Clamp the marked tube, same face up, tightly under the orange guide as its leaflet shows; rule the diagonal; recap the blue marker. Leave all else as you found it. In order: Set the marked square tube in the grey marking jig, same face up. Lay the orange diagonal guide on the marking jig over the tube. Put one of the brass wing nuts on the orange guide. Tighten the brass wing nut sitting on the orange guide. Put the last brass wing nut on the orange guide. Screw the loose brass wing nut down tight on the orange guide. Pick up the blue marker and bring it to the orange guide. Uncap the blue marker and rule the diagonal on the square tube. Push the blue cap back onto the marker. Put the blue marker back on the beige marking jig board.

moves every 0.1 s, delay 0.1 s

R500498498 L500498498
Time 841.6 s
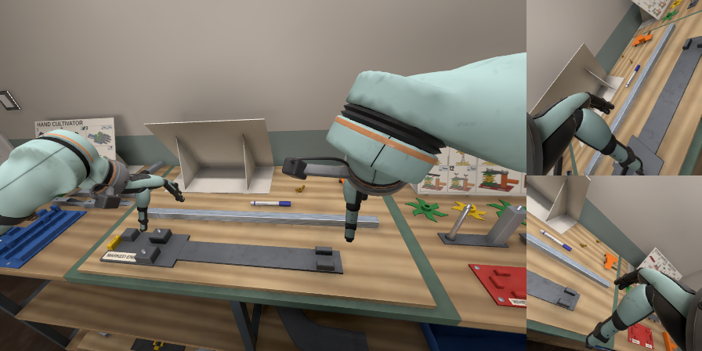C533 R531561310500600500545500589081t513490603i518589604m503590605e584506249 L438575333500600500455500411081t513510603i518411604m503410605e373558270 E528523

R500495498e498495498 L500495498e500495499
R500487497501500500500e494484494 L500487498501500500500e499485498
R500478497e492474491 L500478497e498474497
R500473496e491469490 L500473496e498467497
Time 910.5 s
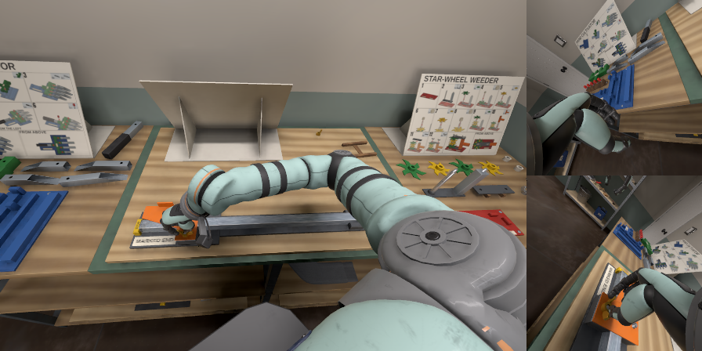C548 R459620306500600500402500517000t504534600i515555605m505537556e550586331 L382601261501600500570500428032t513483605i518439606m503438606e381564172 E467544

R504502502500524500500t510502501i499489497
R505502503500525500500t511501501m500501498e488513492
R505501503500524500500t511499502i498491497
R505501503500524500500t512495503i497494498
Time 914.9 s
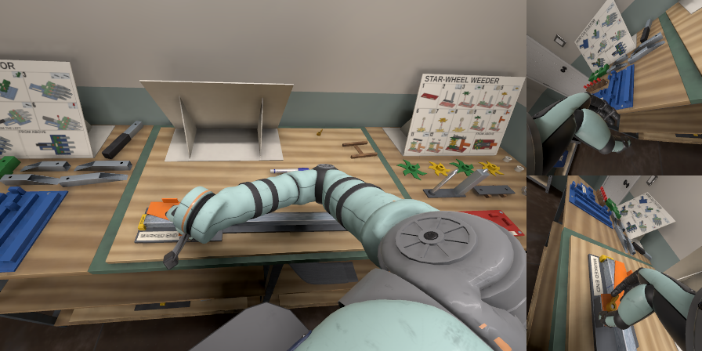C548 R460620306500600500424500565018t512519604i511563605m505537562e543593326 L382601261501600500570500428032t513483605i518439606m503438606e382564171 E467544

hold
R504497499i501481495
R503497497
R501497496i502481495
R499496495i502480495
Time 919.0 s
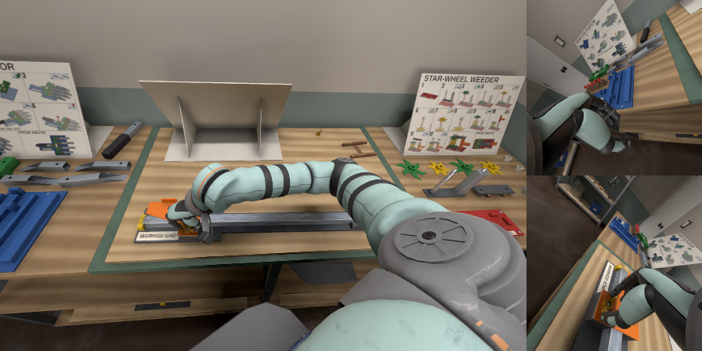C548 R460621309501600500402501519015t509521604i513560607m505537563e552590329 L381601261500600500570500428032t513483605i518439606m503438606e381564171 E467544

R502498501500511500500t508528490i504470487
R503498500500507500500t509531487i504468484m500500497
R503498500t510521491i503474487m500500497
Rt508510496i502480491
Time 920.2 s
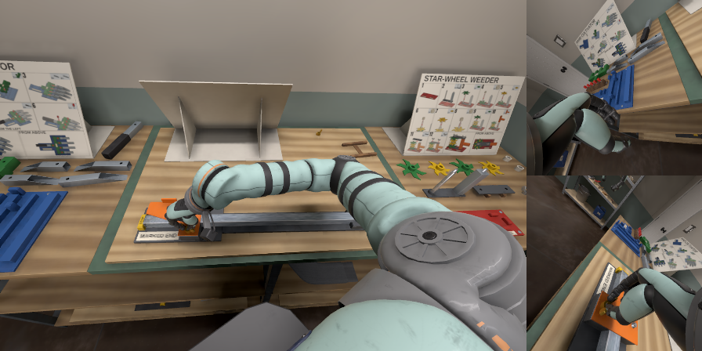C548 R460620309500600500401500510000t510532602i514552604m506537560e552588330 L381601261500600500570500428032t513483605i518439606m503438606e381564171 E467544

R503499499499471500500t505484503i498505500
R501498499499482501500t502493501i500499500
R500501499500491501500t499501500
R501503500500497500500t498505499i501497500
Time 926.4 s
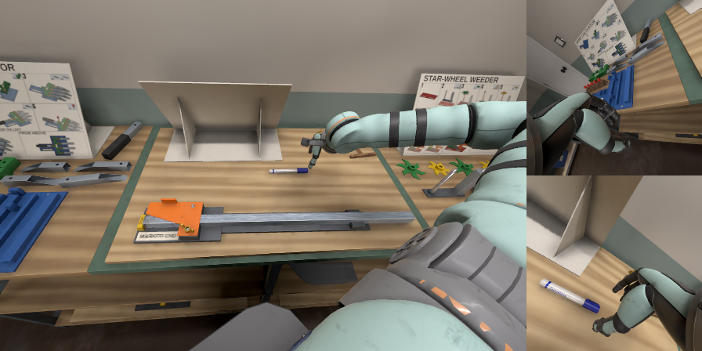C548 R543611368485599502512500599036t513506605i513572606m506537562e607538311 L381601261500600500570500428032t513483605i518439606m503438606e380564171 E467544

R537508550501523501500
R532509554501517501500
R526510558501514500500
R519512560502513500500
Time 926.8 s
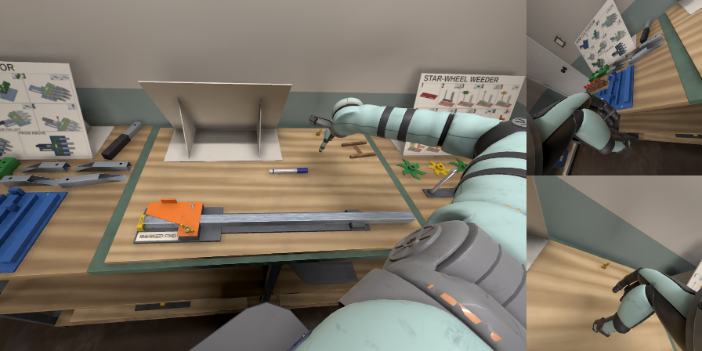C548 R560615393484598508549501587036t513506605i513572606m506537562e605550314 L381601261500600500570500428032t513483605i518439606m503438606e380564171 E467544

R515512560502513500500
R513512557502512500500
R510510547502510499500
R507507534502507499500
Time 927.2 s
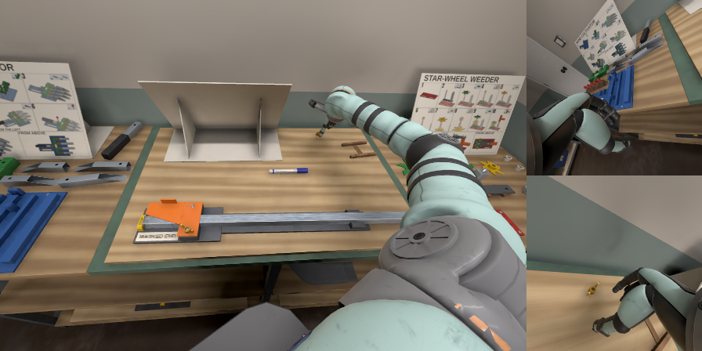C548 R566620419484598511564502577036t513506605i513572606m506537562e589567325 L381601261500600500570500428032t513483605i518439606m503438606e380564171 E467544

R503503518502504499500
hold
hold
hold
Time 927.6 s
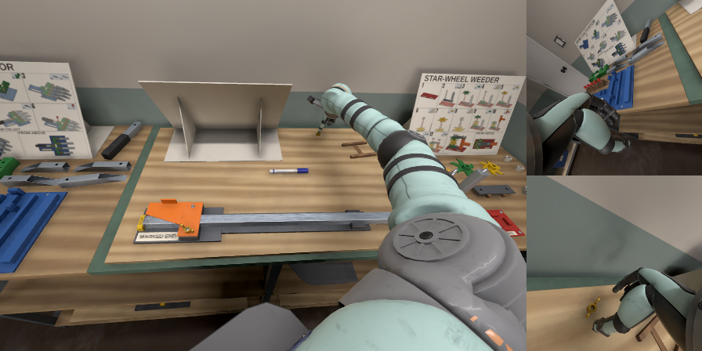C548 R568622426486598513568500574036t513506605i513572606m506537562e578570331 L381601260500600500570500428032t513483605i518439606m503438606e381564170 E467544

hold
hold
R499499499
hold
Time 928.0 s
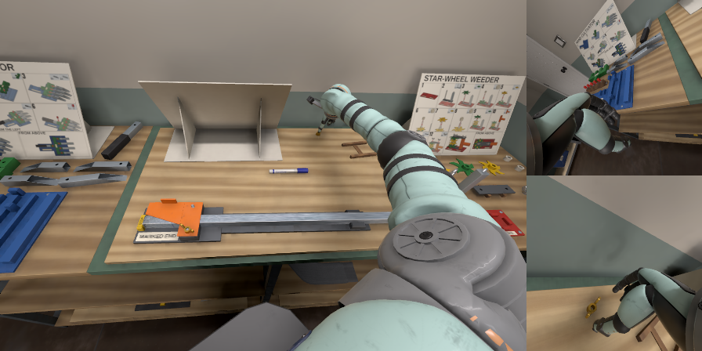C548 R567622426486598513568500574036t513506605i513572606m506537562e577570331 L381601260500600500570500428032t513483605i518439606m503438606e381564170 E467544

hold
hold
R496502501t500503500i500498500
R492506503499501500500t500507500i500494500m500500498
R492509503t500502500i500499500m499500500
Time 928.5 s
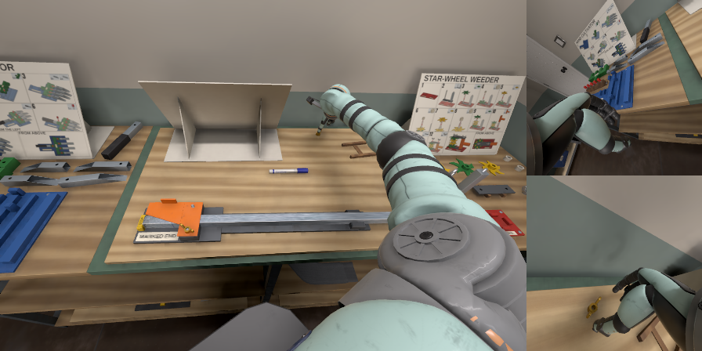C548 R567622427486598513568500574036t513506605i513572606m506537562e576571331 L381601261500600500570500428032t513483605i518439606m503438606e380564171 E467544

R495509501t500499500i500501500
R498509499m500500501
R500508499
R501505499
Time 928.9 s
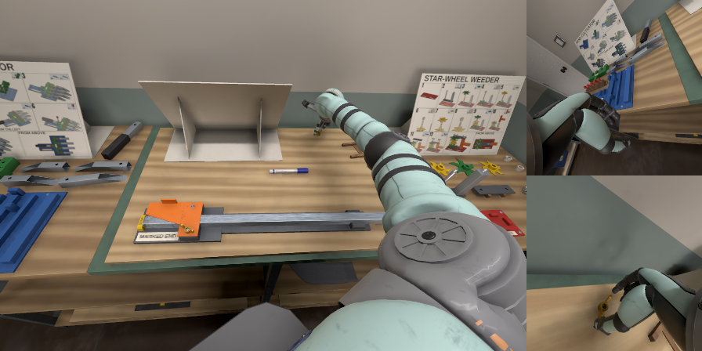C548 R564627428486598512568500573033t513508605i513571606m505537562e571572333 L381601260500600500570500428032t513483605i518439606m503438606e381564170 E467544

hold
hold
Rt500503500i500498500
Rt500508500i500493500
Rt500501500i500498500
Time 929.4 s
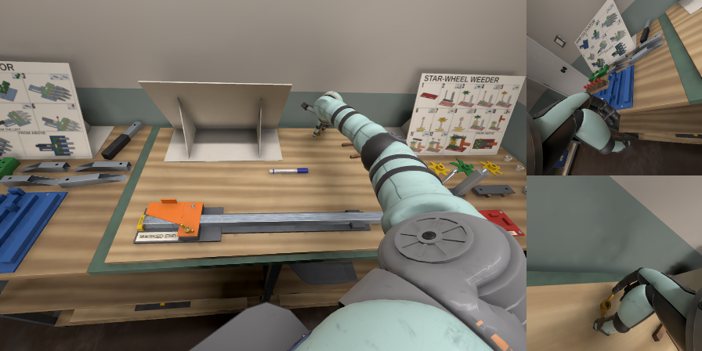C548 R564629428486598512568500573034t513507605i513571606m505537562e570573333 L381601260500600500570500428032t513483605i518439606m503438606e381564170 E467544

Rt500505500i500495500m500500499
Rt500501500m500499500
Rt500504500i500495500
Rt500504500i500495500m500500501
Rt500501500i500499500
Rt500504499i501495499
Rt500508499i501491499m500500498
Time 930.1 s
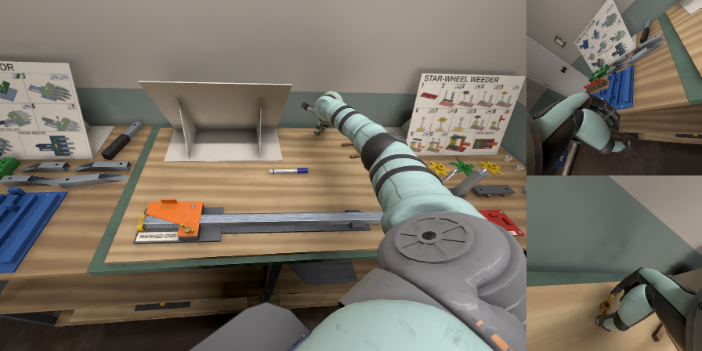C548 R564629428486598512568500573025t513513605i512564606m505536563e570573333 L381601260500600500570500428032t513483605i518439606m503438606e381564170 E467544

Rt500511498i501488498m500500497
hold
Rt501512498i501488498m500500497
Rm500500497
hold
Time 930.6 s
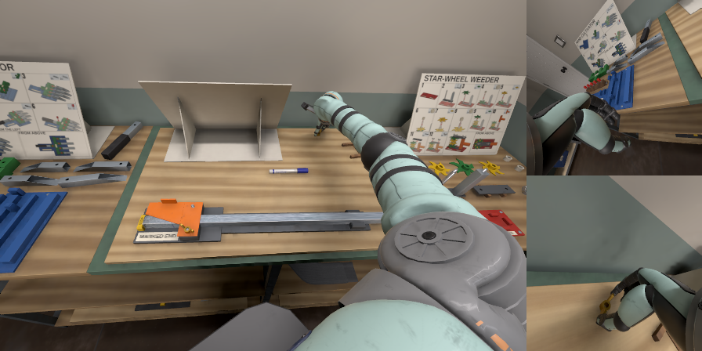C548 R564629428486598512568500573023t513514604i513563606m505537560e570573333 L381601260500600500570500428032t513483605i518439606m503438606e381564170 E467544

hold
Rm500500497
hold
R500497498
Rm500500498
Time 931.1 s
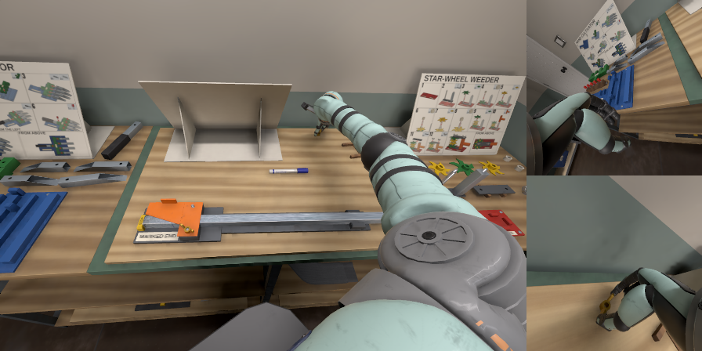C548 R564629428486598512568500573023t513514604i513563606m506537556e570573333 L381601260500600500570500428032t513483605i518439606m503438606e381564170 E467544

R501498498
hold
Rm500501499
R500491498
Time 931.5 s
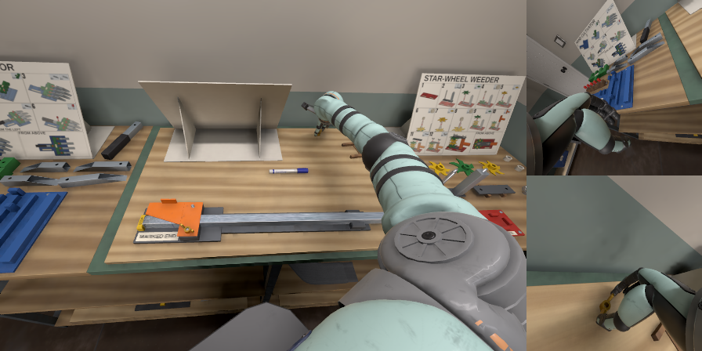C548 R565629428486598512568500573023t513514604i513563606m506537554e570573333 L381601260500600500570500428032t513483605i518439606m503438606e381564170 E467544

R500480498
R497475489501497500500
R492476473501491501500e543489486
R487481458500486501500
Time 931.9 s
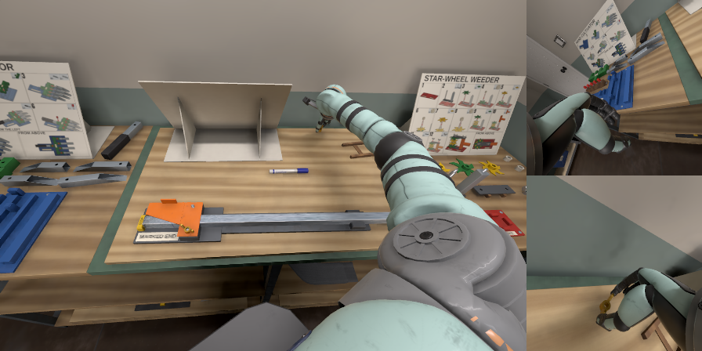C548 R564621425486598513565499576024t513514604i513563606m505538553e576571331 L381601260500600500570500428032t513483605i518439606m503438606e381564170 E467544

R482486445499482501500
R479488439499479501500
R478489437499478501500
R475490438498478501500
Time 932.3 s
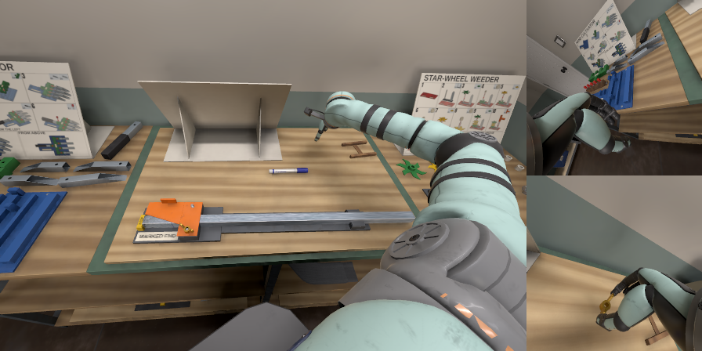C548 R555615401483598510542498591024t513514604i513563606m505538553e598561320 L381601260500600500570500428032t513483605i518439606m503438606e380564171 E467544

R470490440498477501500
R468491447499475501500
R468493455498472501500
R468495463498469501500
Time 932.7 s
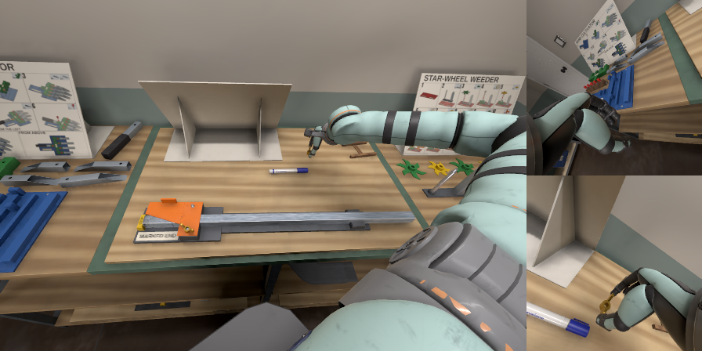C548 R543612377481598503508498600024t513514604i513563606m505538553e607546312 L381601261500600500570500428032t513483605i518439606m503438606e380564171 E467544

R468495469499467501500
R467496474499466501500
R464497477499466501500
R462497479499466502500
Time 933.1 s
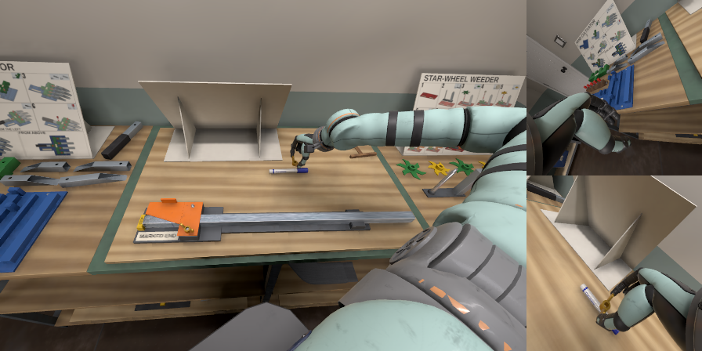C548 R529611364482598492460500592024t513514604i513563606m505538553e607541311 L381601261500600500570500428032t513483605i518439606m503438606e380564171 E467544

R461497480499466502500
R461498481499466501500
R460499481499466501500
R459499481499466502500
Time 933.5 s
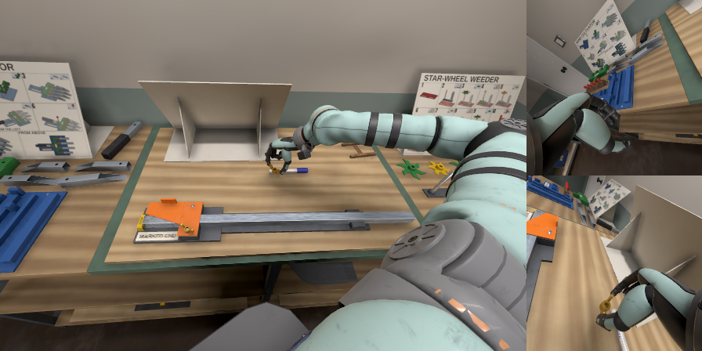C548 R512611355488598483420500561024t513514604i513563606m505538553e603552317 L381601261500600500570500428032t513483605i518439606m503438606e380564171 E467544

R460499481499466502500
R461500481499466501500
R461500481500467500500
R461501480500467500500
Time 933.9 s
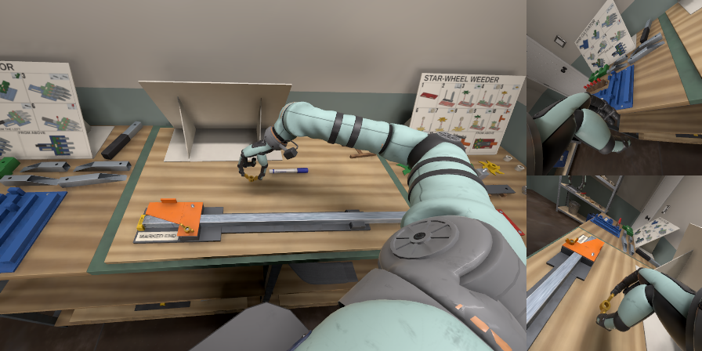C548 R495611346497597478401500513024t513514604i513563606m505538553e590567326 L381601261500600500570500428032t513483605i518439606m503438606e380564171 E467544

R461502480499467500500
R461502481499467500500
R461502481500467500500
R461502480500468501500
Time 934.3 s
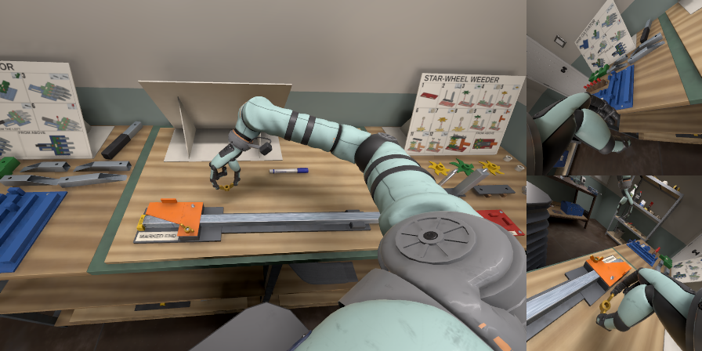C548 R479613338509597478407500463024t513514604i513563606m505538553e567574333 L381601260500600500570500428032t513483605i518439606m503438606e381564171 E467544

R461503480500468501500
R465503481500469500500
R469502483500473500500
R478500488500482500500
